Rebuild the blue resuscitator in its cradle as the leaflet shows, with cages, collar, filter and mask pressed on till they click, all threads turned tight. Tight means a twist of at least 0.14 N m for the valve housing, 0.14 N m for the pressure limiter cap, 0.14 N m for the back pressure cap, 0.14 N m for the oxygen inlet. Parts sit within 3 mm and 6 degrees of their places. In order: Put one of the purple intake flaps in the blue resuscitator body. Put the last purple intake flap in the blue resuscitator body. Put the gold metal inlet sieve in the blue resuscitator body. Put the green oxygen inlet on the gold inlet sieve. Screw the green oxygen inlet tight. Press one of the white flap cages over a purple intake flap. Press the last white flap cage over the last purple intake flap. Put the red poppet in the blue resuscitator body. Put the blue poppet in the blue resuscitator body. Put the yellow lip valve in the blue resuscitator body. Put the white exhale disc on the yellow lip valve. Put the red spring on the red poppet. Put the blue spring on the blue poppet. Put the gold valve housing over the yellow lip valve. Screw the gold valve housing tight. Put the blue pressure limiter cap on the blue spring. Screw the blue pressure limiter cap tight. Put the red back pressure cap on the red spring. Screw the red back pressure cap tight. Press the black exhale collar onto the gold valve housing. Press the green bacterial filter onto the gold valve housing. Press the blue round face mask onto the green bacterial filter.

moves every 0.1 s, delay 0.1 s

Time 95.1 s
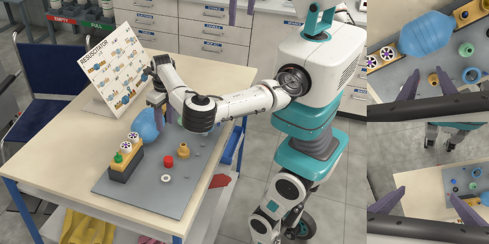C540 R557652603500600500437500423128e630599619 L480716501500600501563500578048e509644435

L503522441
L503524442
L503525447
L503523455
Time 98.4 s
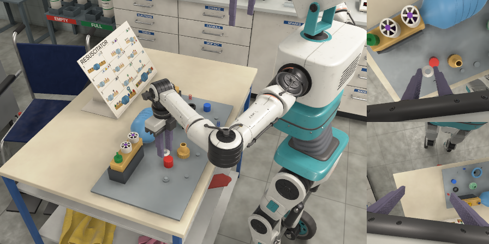C540 R557652603500600500437500423128e630599619 L481720479500600500563500578032e523655417

L496483562e465471545
L496486562e470471547
L496488562
L497491563
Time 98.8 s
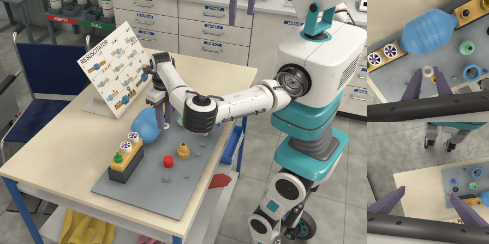C540 R557652603500600500437500423128e630599618 L480712506500600499562501578032e508643437

L497492564
L497494564
L496498564
L496501563e496495560
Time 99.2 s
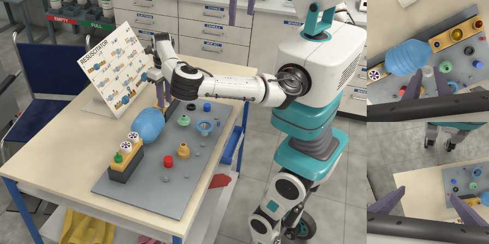C540 R557652603500600500437500423128e630599618 L479708534501600499562500578032e500636462

L497505558e500499557
L497509550e503505549
L497514535e503509535
L497515520e502508519
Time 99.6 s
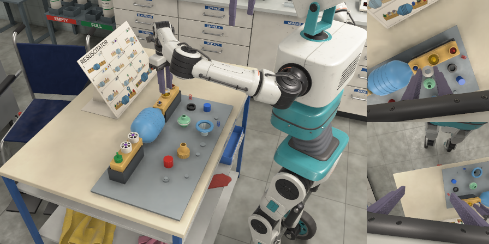C540 R557652603500600500436500423128e630599618 L479710559501600499562500578032e500636488

L498510508
hold
hold
L499500499
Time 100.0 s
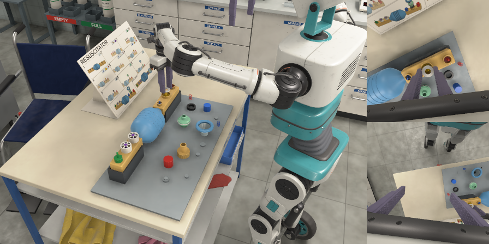C540 R557652603500600500437500423128e630599619 L478715565500600500562500578032e500638494

hold
hold
L500506499
L500511499
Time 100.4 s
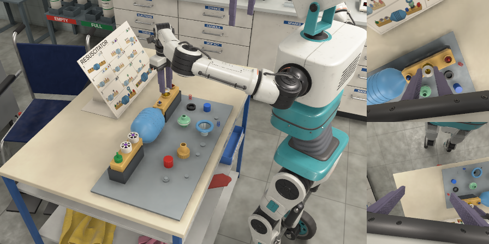C540 R557652603500600500437500423128e630599619 L478715565500600500562500578032e500638494

L500512500
L500510500
hold
hold
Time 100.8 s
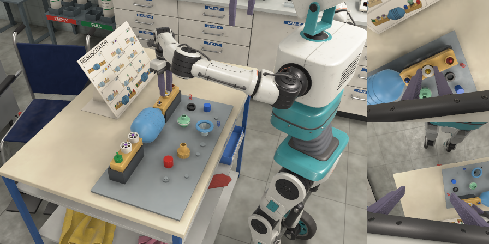C540 R557652603500600500437500423128e630599619 L478719565500600500562500578032e500640494

hold
L500500500500500500510
hold
hold
hold
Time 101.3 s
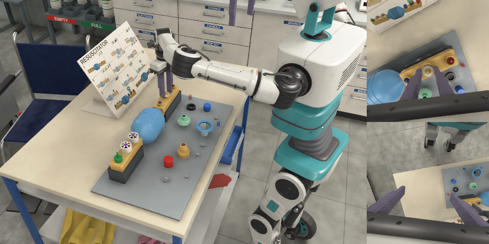C540 R557652603500600500437500423128e630599619 L478720564500600500562500578043e500641494

hold
hold
R507496506
R514491512
R521488518 L500500501
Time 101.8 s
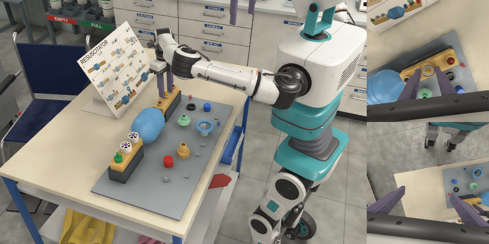C540 R559651604500600500436500423128e631599619 L478720564500600500562500578042e500641494

R527489522
R529493525e529504510
R529498525
R523499520
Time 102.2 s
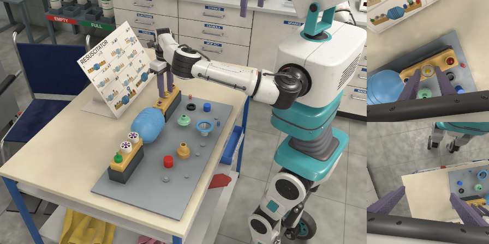C540 R571647614499600500437499423128e642600623 L478720565500600500562500578042e500641494

R516500514
R508500507
hold
R500500500
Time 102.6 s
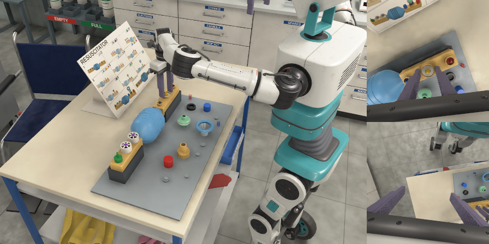C540 R577647619500600500437500423128e649603626 L478720565500600500562500578042e500641494

hold
L500498500
L500487500
L502476502
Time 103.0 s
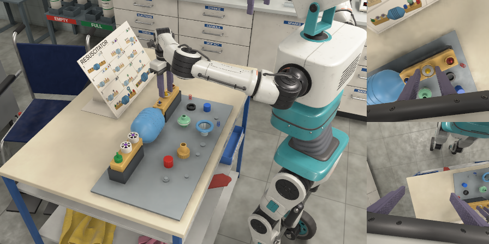C540 R577647619500600500437500423128e649603626 L478719565500600500562500578042e500641494

L512470510
L524472521500500500485
L536485532
L543502538
